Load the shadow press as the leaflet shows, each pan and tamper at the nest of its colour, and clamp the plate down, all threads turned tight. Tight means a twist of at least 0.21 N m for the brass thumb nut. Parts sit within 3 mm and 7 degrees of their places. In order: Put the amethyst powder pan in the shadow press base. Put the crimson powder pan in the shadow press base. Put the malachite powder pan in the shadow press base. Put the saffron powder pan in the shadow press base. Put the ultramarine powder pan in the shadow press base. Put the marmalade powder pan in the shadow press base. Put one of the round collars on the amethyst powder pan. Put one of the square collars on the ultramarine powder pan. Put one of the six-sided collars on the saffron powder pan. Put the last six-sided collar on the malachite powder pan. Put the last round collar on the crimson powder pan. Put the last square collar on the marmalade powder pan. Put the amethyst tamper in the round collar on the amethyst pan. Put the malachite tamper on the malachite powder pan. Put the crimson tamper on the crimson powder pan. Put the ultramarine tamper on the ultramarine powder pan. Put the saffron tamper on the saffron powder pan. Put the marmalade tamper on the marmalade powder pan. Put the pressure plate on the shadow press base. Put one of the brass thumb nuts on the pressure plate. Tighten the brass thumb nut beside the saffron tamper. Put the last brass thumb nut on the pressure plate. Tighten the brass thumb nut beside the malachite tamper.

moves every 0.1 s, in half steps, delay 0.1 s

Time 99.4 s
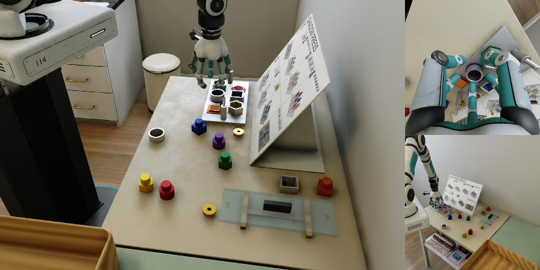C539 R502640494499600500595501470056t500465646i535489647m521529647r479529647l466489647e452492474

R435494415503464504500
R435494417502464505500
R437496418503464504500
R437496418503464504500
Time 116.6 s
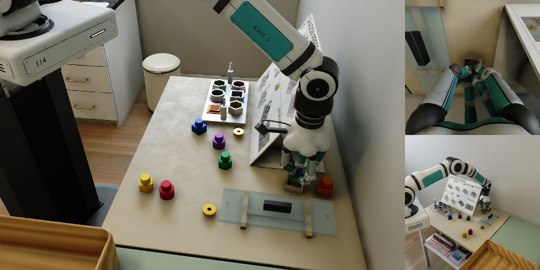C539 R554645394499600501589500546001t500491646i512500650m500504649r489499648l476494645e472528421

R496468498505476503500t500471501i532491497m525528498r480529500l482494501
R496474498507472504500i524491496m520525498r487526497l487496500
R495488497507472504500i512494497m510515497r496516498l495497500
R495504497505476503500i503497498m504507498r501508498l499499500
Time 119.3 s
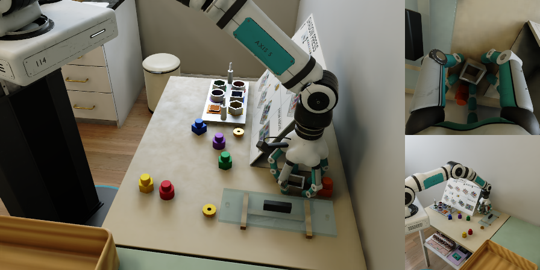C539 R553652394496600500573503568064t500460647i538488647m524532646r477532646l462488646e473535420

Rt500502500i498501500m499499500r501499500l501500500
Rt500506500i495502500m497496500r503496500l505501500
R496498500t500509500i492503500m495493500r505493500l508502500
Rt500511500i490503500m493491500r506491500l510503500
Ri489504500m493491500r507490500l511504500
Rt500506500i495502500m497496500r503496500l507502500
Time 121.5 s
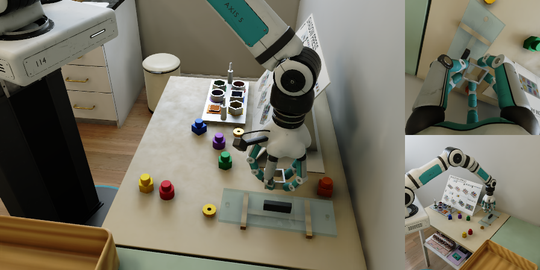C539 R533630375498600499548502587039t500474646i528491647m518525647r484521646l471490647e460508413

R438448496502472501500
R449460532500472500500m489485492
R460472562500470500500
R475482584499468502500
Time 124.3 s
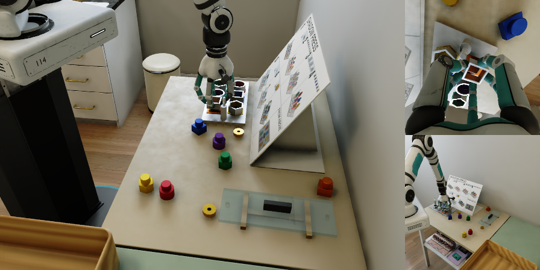C539 R508645474500600496425503566039t500475646i528491647m519525647r485522646l476489646e458494464

hold
hold
R499500502500494500500
R501504503500490500500t501507497m489483491l506511496
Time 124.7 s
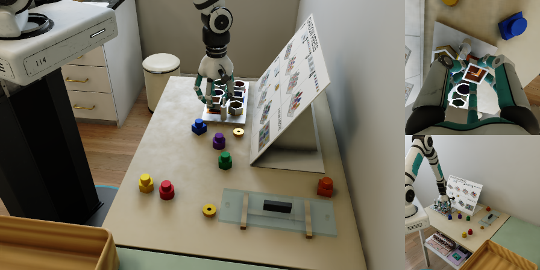C539 R508645474500600496425503566039t500475646i528491647m519525647r485523646l476489646e457494464

R499506502500492500500
R498506499
R498506499t501507497l505511497
R498506499
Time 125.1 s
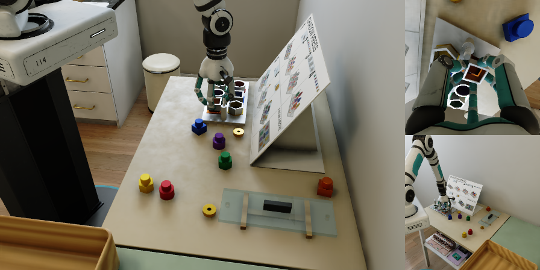C539 R508647475500600496422503562039t500475646i528491647m519525647r486523646l475490646e459496465

R498504499
R498504499
R498506499t501506498r510488493l504511497
R498504499t501506498
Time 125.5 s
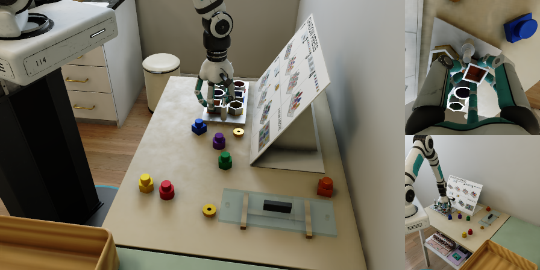C539 R508649475500600496422502562040t500475646i528491647m520525647r486523646l475490646e459497465

R498504499t501506498
Rt501507497i484509492m487483491
hold
hold
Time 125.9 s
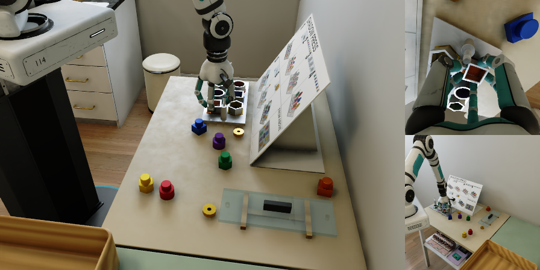C539 R508649475500600497422502562040t500475646i528491647m520525647r486523646l475491646e460497465

R498500499t501503499i492505497m493491496r505494497l502504499
R498498499t500499500i499500500m500499500r500499500l501500500
R498496499i501500500m501500500r500501500l499500500
Rt500499500i501500500
R497496501t500499500m500500499r500501500l498501500
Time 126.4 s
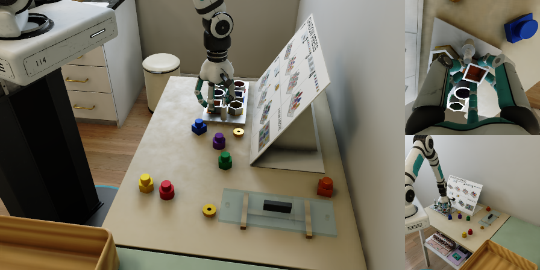C539 R509648475500600496422502562043t500473647i530490647m521526648r485525647l474489646e459497465

R497490501t500499500i501500500m500500499l498500500
R498476499t500495499i504499499m502504499r497504499l494499499
R497460496t500490500i508497499m504507499r493507499l491498500
R497442489t500491500i506498499m503506499r494505499
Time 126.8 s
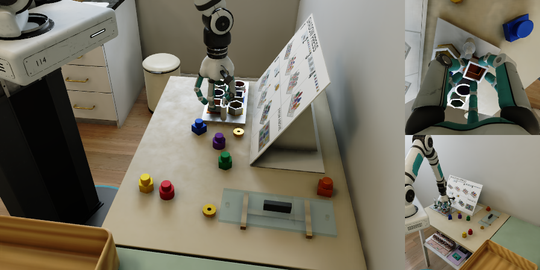C539 R509644475500600496422503562051t500469646i533490647m523529647r483528646l470489646e457494464

R497430476i503499500m501502500r496503501l496499501
R499436452502498501500m498499500
R498452428m498498500l500501500
R499472409503498499500i499500500m498498500r500499500
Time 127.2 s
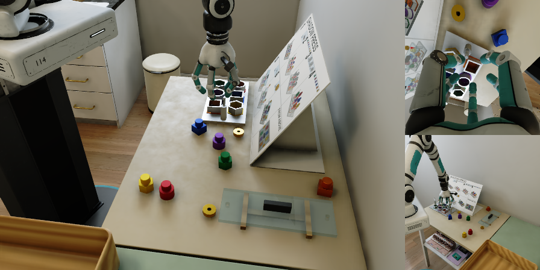C539 R508632467500600497421502561060t500463646i536488647m523531646r479531647l465488647e451486460

R499490397
R501504394500498500500
R499516400502498501500
R499532418
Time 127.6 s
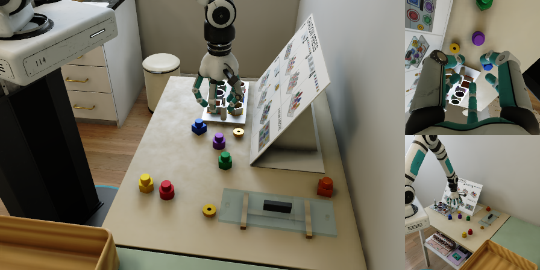C539 R509631442500600499420501560058t500463646i535488647m522530646r478530647l465489646e450485445

R497542439500498500500
R497542467
R498532487
R496516498
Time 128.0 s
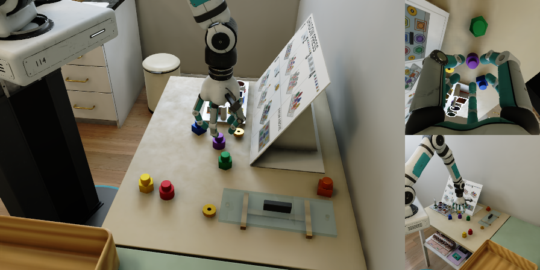C539 R509640433500600500420500559058t500463646i535488647m522530646r478530647l465489646e456491440

hold
hold
R498498499
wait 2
R497510501t500501500i498501500m499499500r501498500l501500500
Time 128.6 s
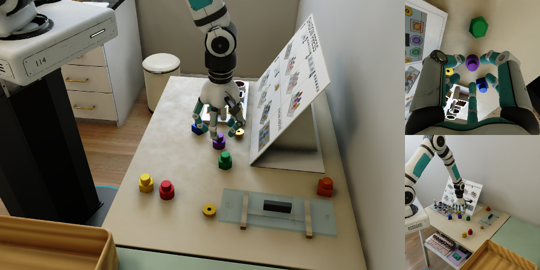C539 R509641433500600499420501559058t500463647i535488647m522530646r478530647l465489646e456491440

R497522501t500505500i495502500m497496500r503495500l505501500
R497524501t500508500i492503500m495494500r505493500l508502500
R497520501t500510500i495502500m494492500r503496500l504501500
R497516501t500505500i495502500m497496500r503495500l504502500
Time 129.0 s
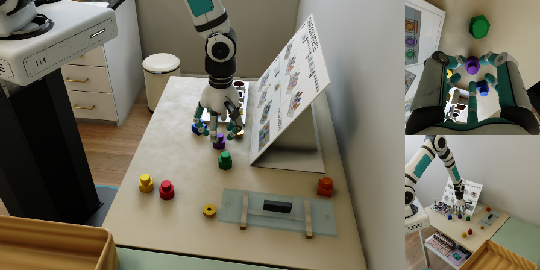C539 R509646433500600499420500559047t500469647i530490647m519526647r482525647l470490647e459494440

R497512501t500504500i496501500m497496500r503496500l504502500
R498506499t500503499i494502498m498497498r504495498l506502498
R498502499t500501500i499500500m499499500r501499500l501500500
Ri499500500r501499500l501500500
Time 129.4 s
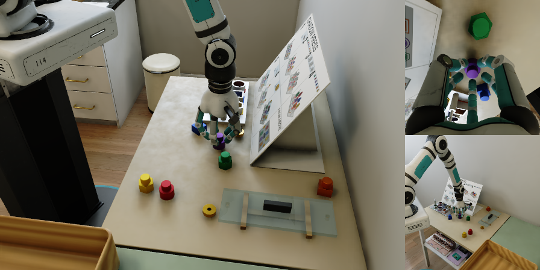C539 R509648433500600499420500559035t500474646i525492646m515521646r485521646l475492646e460496439

Rt500503498i495502498m497496498r503495498l504501498
Rt500501500i499500500m500500501r501499500l500500501
Rt500504501i497501501m498497501r502497501l503501501
Rt500506501i495501501m497496501r503496501l505502501
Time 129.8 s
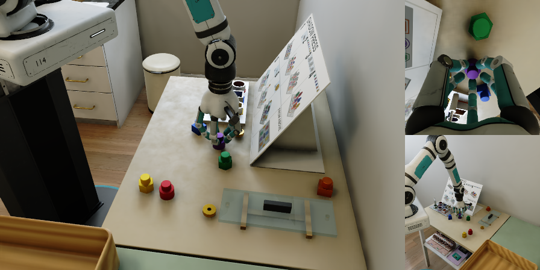C539 R509648434500600499420501559031t500476646i523493645m514520646r487518646l476492646e460496439

Rt500510500i492503500m495492500r502497500l509503500
Rt500505500i495502500m497495500r504495500l505502500
Rt500501500i495502500m497496500r503496500l505502500
Rt500502499i497501499m497496498r502497499l503501499
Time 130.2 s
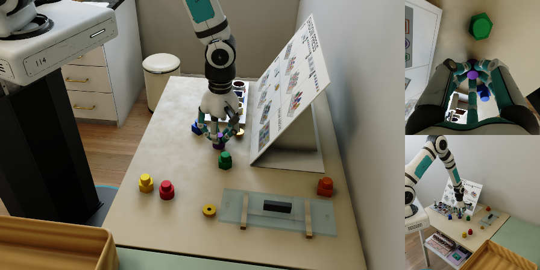C539 R509648434500600499420501559022t500482647i518494647m512516648r488516647l482494647e460496439

Rt500508496i490503495m493491494r506492494l510503495
Rt500513493i484505490m489485489r510486489l516505490
hold
R496498498t500509495i487504492m491488491r508489492l513505492
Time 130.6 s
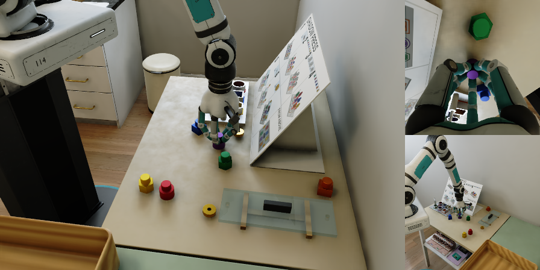C539 R509648434500600499420501559021t500483646i518494647m511516648r488515647l482494647e460496439

R498490499
R498480499r509489492
R497468501m492487492r508491494l511504494
R498456504
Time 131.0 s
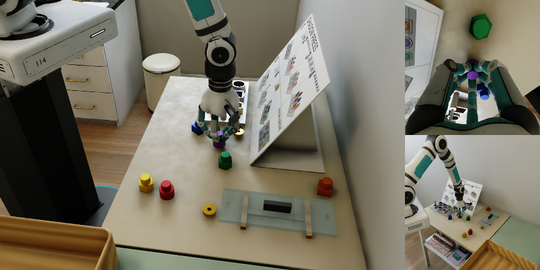C539 R509646433500600499420500559020t500484646i516495646m511516647r489514646l484494646e458493440

R497442510t500509495i488503493m491486491r508490493l512504493
R497434519t500510495i486504492m490485490r509488492l514504492
R499430536t500512494i484504491m489483489r510487491l515505491
R498434554502500501500i484505490m489482488r510486490l516505491
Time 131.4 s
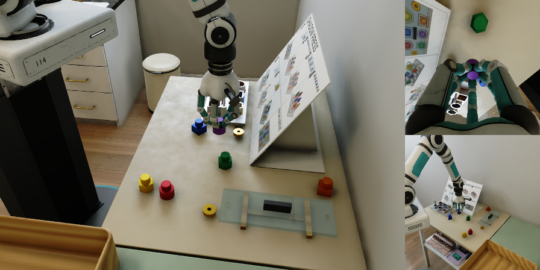C539 R509633437500600499420501559020t500484646i516495646m511516647r489514646l484494646e450485443

R500448572t500512493
R499466586
R499482595
R499494599
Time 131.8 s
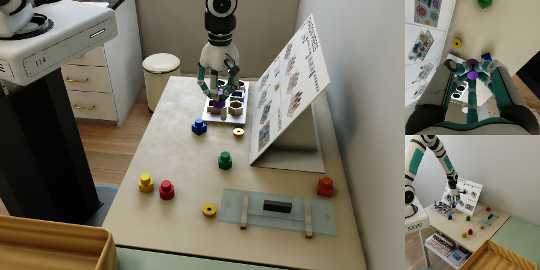C539 R509624451500600500420500559020t500484646i516496646m511516647r489514646l484494646e446481450

R500502602
R499510604
R497518598503500499500
R497528589
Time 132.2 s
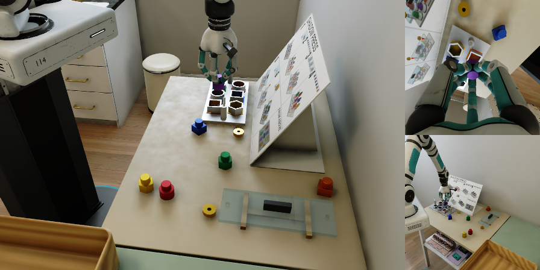C539 R509625477500600500420500559020t500484646i516496646m511516647r489514646l484494646e447484463

R497538564
R499544540
R498540517
R498528504
